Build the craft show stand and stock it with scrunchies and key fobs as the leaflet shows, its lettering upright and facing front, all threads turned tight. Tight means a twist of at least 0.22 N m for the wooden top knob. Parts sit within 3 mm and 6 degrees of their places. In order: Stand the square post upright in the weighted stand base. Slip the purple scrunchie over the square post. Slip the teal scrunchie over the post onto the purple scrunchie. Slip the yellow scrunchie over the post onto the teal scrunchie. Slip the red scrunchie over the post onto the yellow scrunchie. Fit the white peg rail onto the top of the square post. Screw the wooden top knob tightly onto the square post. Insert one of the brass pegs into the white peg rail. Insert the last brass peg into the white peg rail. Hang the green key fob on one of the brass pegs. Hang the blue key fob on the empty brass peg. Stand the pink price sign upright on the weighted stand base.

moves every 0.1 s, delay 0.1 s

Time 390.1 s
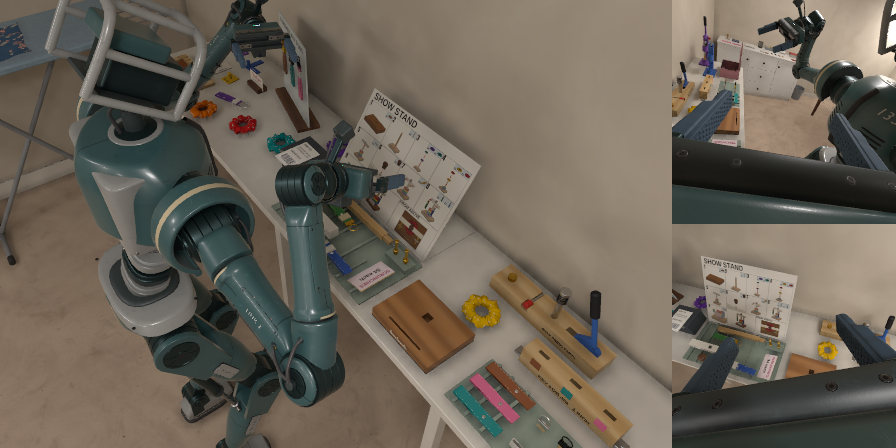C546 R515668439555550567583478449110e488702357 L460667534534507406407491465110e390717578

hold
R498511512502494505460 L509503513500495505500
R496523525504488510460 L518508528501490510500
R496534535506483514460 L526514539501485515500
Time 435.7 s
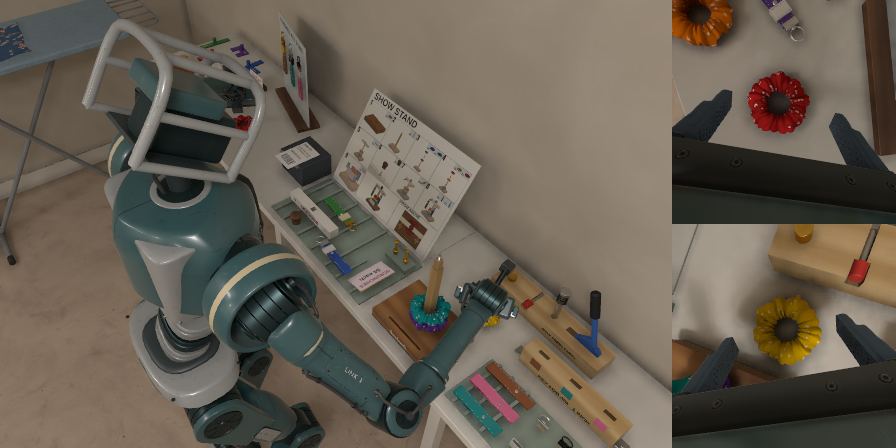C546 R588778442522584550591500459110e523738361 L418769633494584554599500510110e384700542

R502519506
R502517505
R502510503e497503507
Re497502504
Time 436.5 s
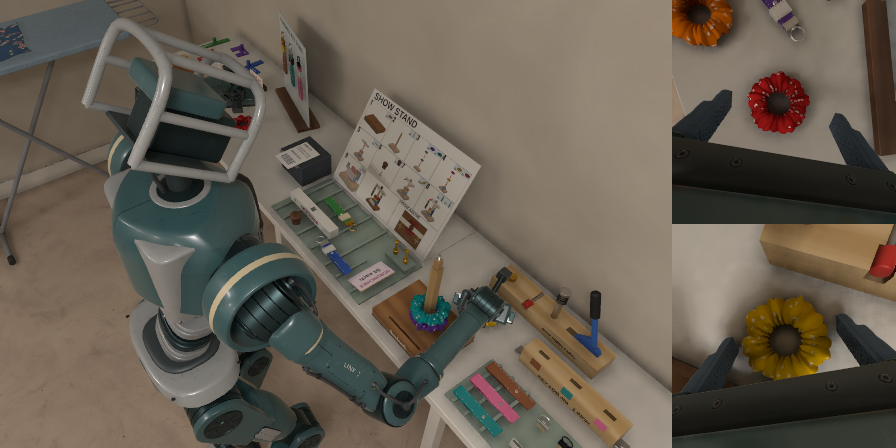C546 R589786444522584550591500459106e521740365 L418769633494584554599500510110e384699542

hold
hold
hold
R501498500
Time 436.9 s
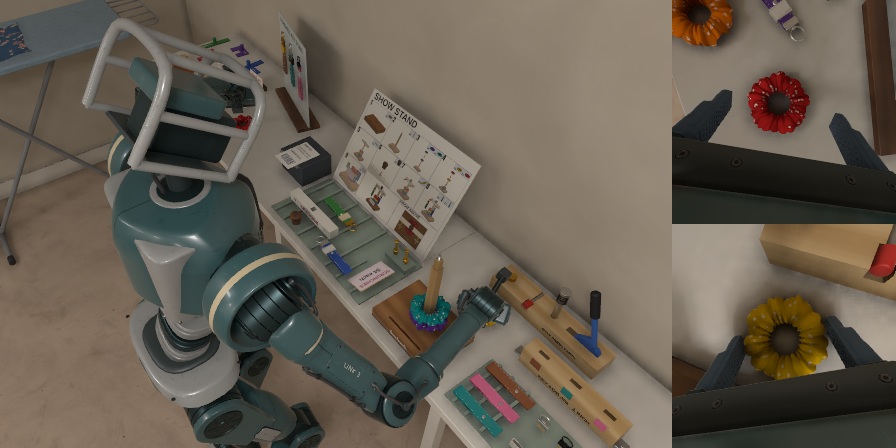C546 R589785444522584550591500459087e522740365 L418769633494584554599500510110e384699542

R501490500
R500481500
R500477500
R500479500
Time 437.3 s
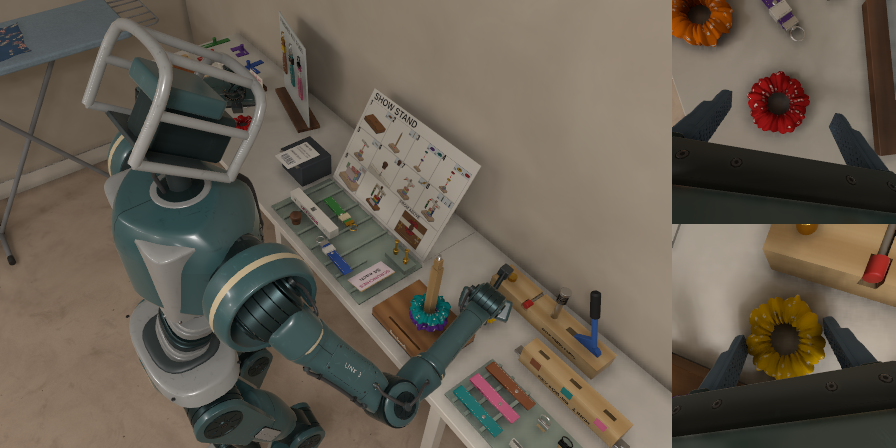C546 R589780444523584550591500459084e523738364 L418769633494584554599500510110e384699542

R500488500
R500496500
hold
hold
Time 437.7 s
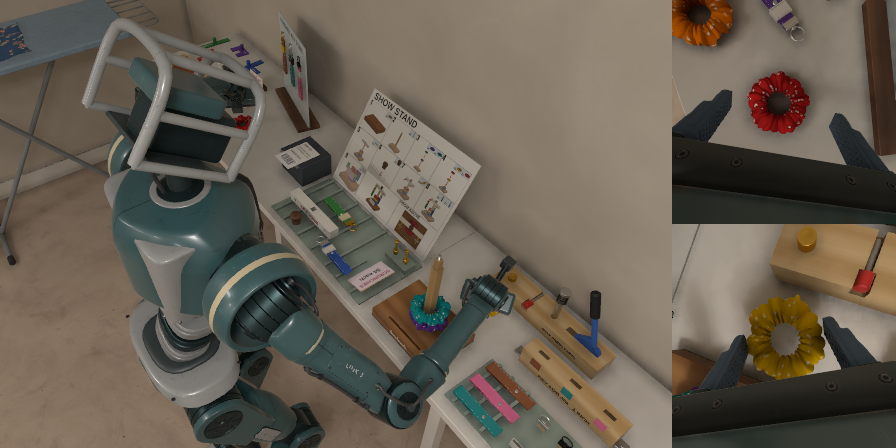C546 R589775444522584550591500459083e524738363 L418769633494584554599500510110e384699542

R498484500501498500500
R494465500501496499500
R491450499502493498500
R489442499502491498500e510487493
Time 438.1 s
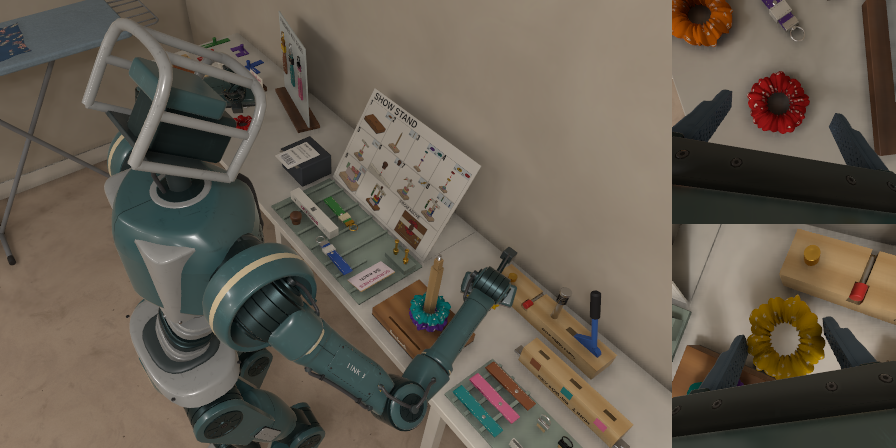C546 R587762444521583553593499464083e526734360 L418769633494584554599500510110e384699542

R487438499502490498500e511486496
R485438499502490498500e513483498
R484438498502489498500e515481500
R483439498502487498500
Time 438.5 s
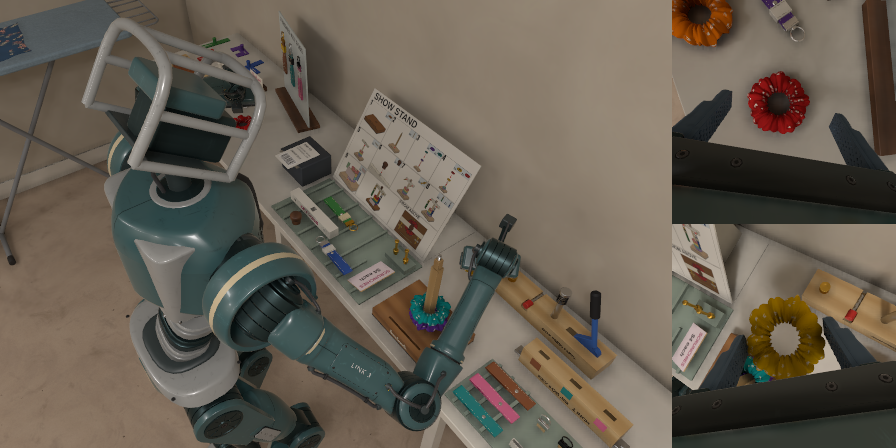C546 R580735444515580558598497479083e532727359 L418769633494584554599500510110e384699542

R480441498501486499500
R476442498500484499500
R468448497498479499500e517470505
R460460495497475499500e515466496
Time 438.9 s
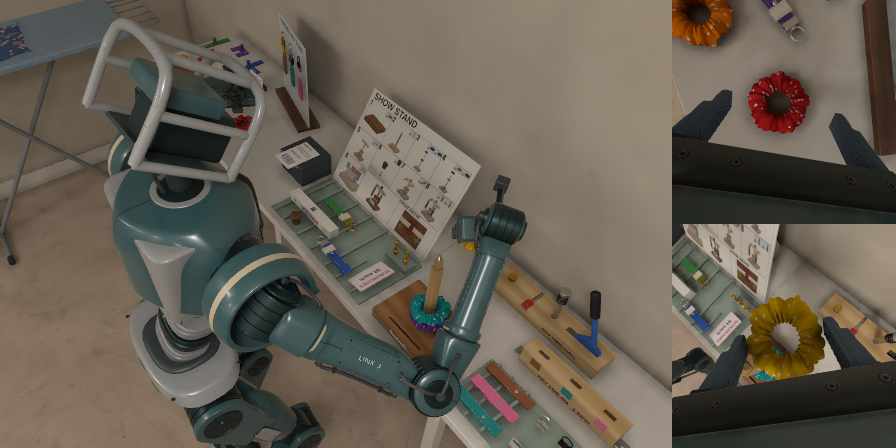C546 R569710443501581559600495504083e539716361 L418769633494584554599500510110e384699542

R457492493496475501500e506478486
R460524493495478503500e497497483
R475536496496486503500e493508485
R491531499
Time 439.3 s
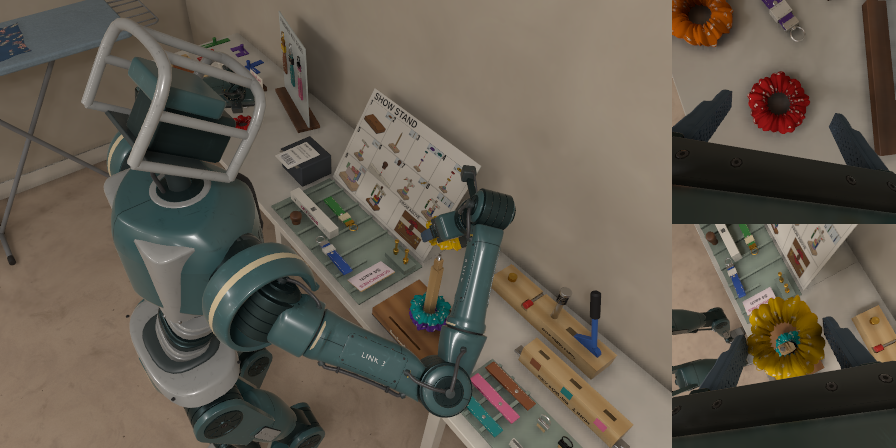C546 R553714440482584551594499534083e540711355 L418769633494584554599500510110e384699542

R498518500500499501500
hold
hold
hold
R501509496
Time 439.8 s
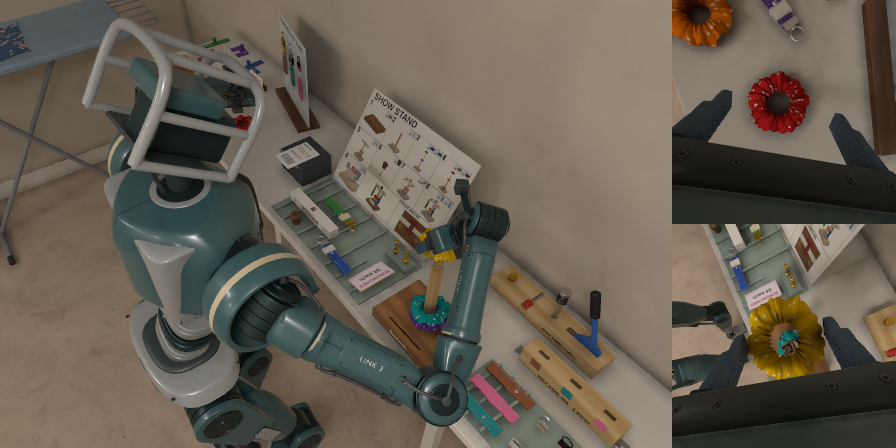C546 R553719440481584551594500535083e538713354 L418769633494584554599500510110e384699542

R501517492
R501521493
R501523496
R500525498
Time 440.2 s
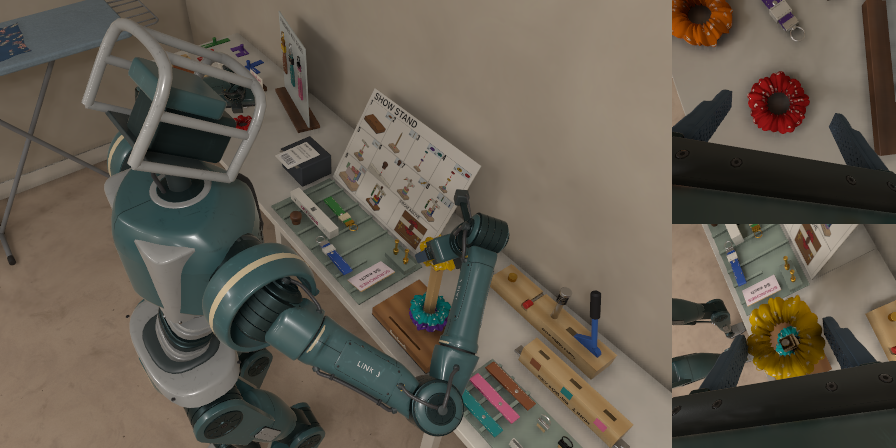C546 R553726438481584551594500535083e535716349 L418769633495584554599500510110e384699542

R500527500501500501500
R500529501508500503500
R500533500515501506500
R501536499516501506500
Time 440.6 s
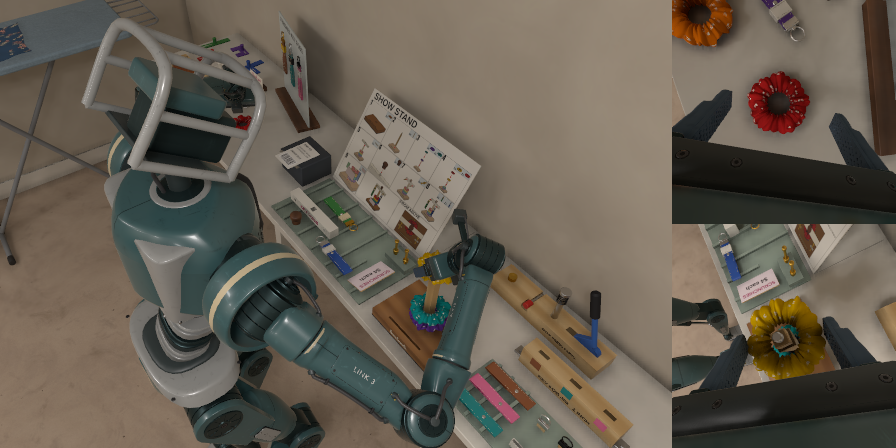C546 R553741438477576560593500536083e529722343 L418769633495584554599500510110e384699542

R501537499513501505500
R500535500508500503500
R500530500503500501500
R500517500
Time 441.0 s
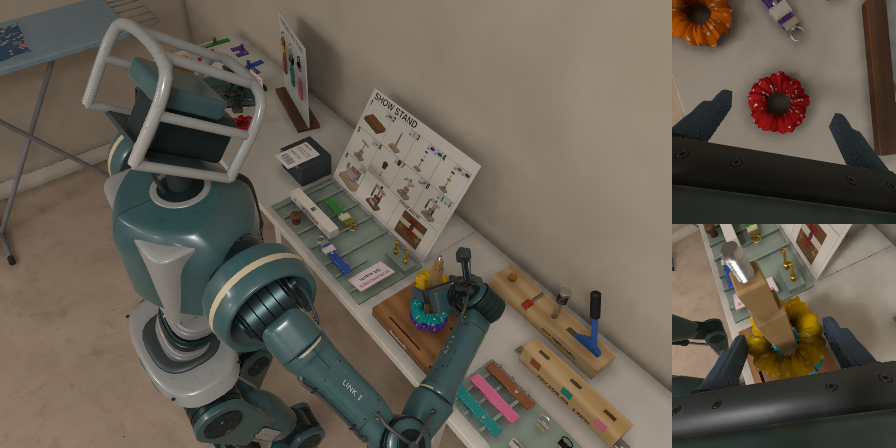C546 R553755437473567570593500536083e522728340 L418769633495584554599500510110e384699542

R500505500
hold
hold
hold
hold
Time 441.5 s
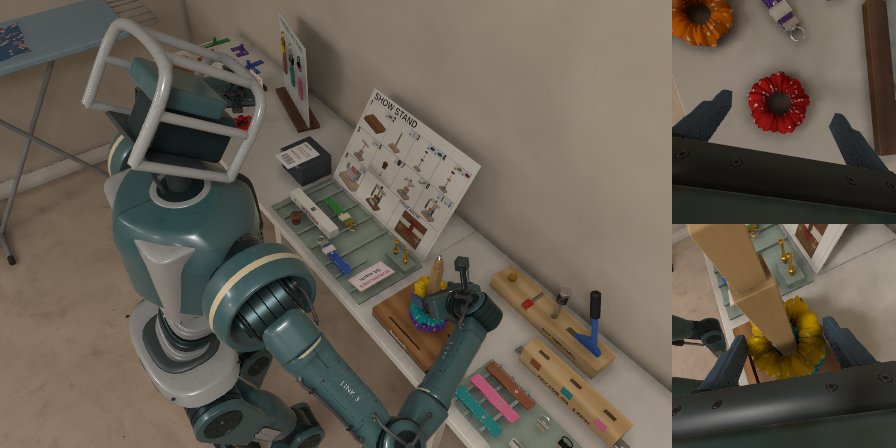C546 R553758437474567570593500535083e521729340 L418769633494584554599500510110e384699542

R500509500
R499518500
R499518500
R500513500500500500527
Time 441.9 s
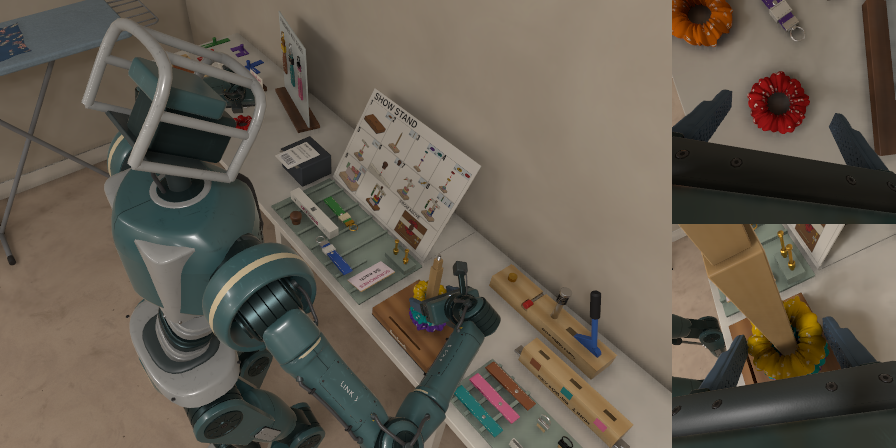C546 R553763437473567570593500536083e520730340 L418769633494584554599500510110e384699542

R500507500
hold
hold
hold
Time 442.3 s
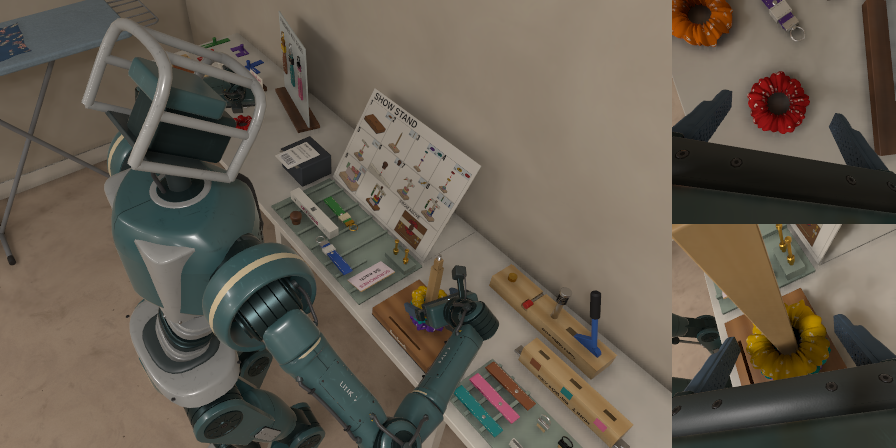C546 R553765437473567570593500536110e520731341 L418769633494584554599500510110e384699542

hold
R501500498 L500502501
R504496489 L499512503
R508493480 L498522505
R510492472498500499500 L498526507
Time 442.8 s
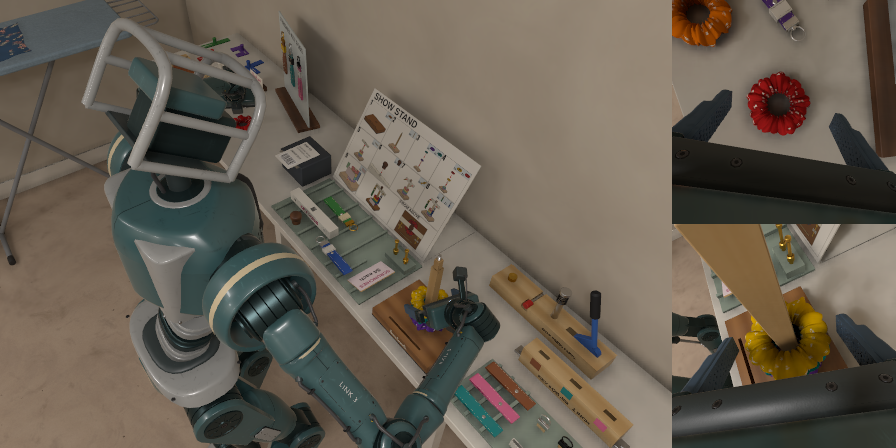C546 R554763433473567569593500536110e520729338 L417774634495584554599500510110e387702542

R511494467495500498500 L498526508501500500500
R507503469488500495500 L499522507
R503512473482500493500 L499518507500500501473
R501514481483500493500 L500510504
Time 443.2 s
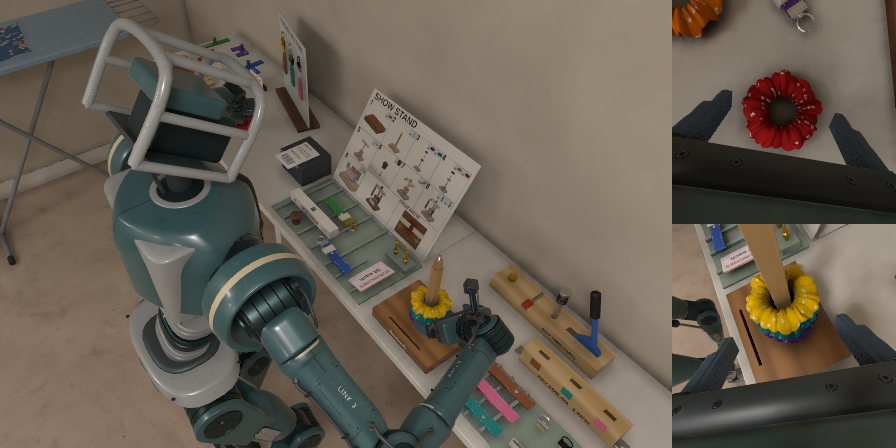C546 R558763420478577560594500535110e520721330 L416784637494584554599500510110e398709542

R500510487487500495500
R500505493493500498500
hold
hold
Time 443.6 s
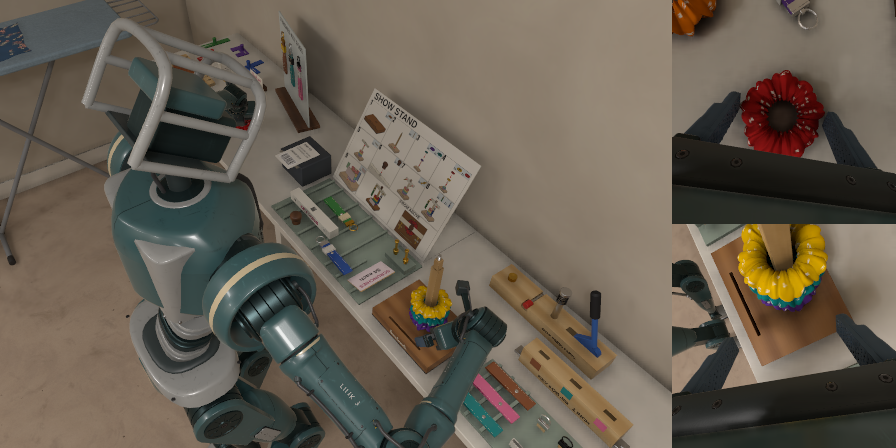C546 R558767415483587547594500535110e522719330 L416785637494584554599500510088e399710542

L500499500
R499500500 L500490500
L500481500
L499477500
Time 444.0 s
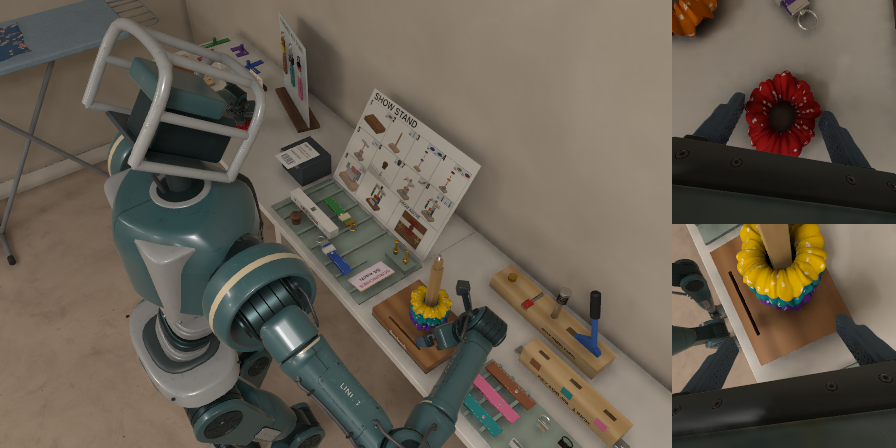C546 R558767415482586547594500535110e522719330 L416781637494584554599501510084e396707542

L500479500
L500487500
hold
hold
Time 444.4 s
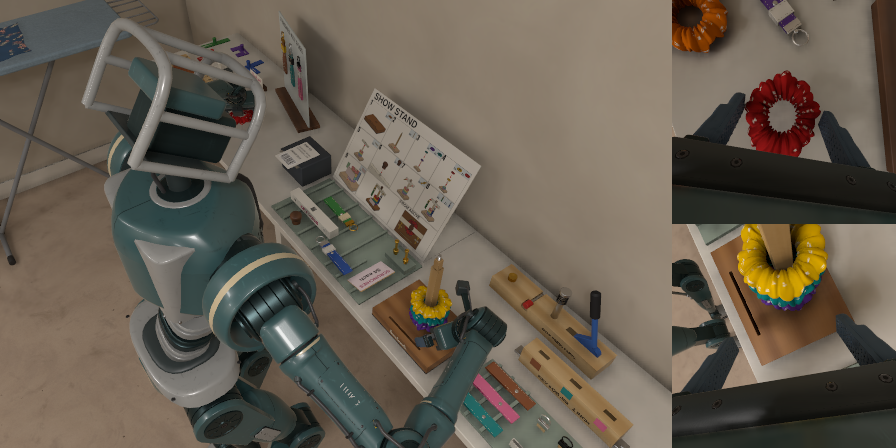C546 R558767415482586547594500535110e522719330 L416775637494584554599501510083e392704543

hold
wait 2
L500501499
hold
hold
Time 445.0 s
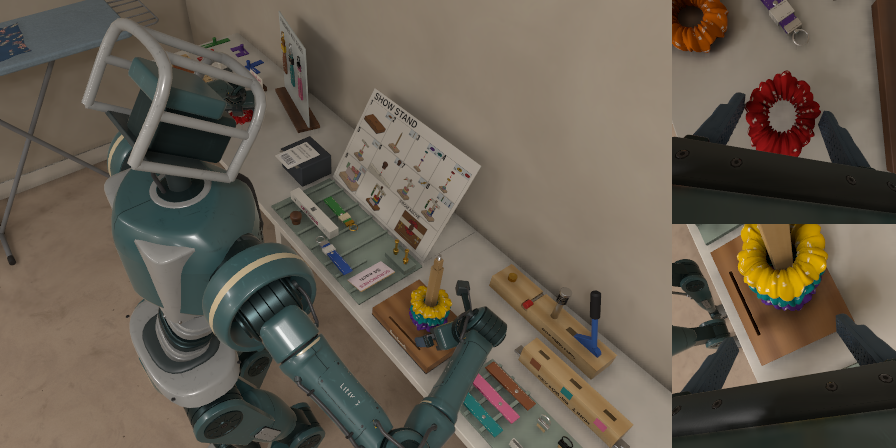C546 R558767415482586547594500535110e522719330 L416775637494584554599501510083e392704543

hold
L509494488499504499500
L519487474497508498500
L527482462495512497500
